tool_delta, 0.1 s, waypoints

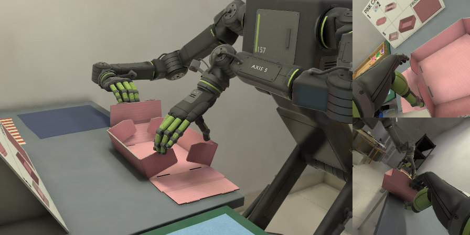R -127 357 1182, 34 74 -58, 38 -68 -63, 47, tips 15 15 124, 21 78 125, 4 78 126, -13 79 122, -27 81 110. L 28 356 900, 0 100 1, 84 0 54, 96, tips 15 23 117, 21 -117 118, 4 -118 118, -12 -118 115, -28 -114 95. Base. Camera 438, 1 31 95, 100 -3 0

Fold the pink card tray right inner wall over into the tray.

R500500500502500500499t500500500i500500501m500500500r500500500l500500500 L501498502500500499500t500500500i500501499m500500500r500500500l500500500 B500500500
